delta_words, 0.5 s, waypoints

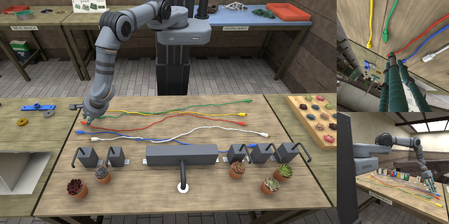R -408 663 579, -53 82 22, 76 57 -31, 28. Base. Camera 719, 0 72 69, 100 0 0

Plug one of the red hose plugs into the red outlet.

R left 24 down 35 away 8 tipaway 0
